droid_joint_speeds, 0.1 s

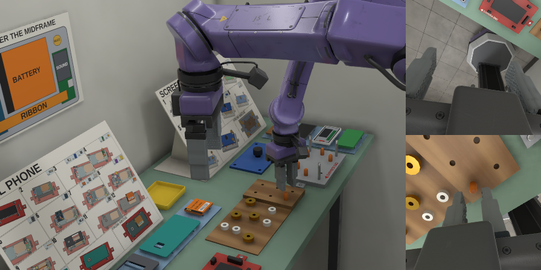R joints 133 -2 7 115 -7 -20 72, 429 -198 67, 1 0 -100, -75 -66 0, 24. L joints 152 36 33 89 -12 -102 57, 518 277 394, 0 0 -100, 0 -100 0, 94. Torso joints 795. Base. Camera 328 1031 803, 22 -88 -43, -97 -21 -7

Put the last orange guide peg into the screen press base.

[-0.20, -0.03, -0.03, -0.11, -0.03, 0.11, -0.03, 0.75, 0.00, 0.00, 0.00, 0.00, 0.00, 0.00, 0.00, 0.00, 0.000, 0.000, 0.000, 0.00]
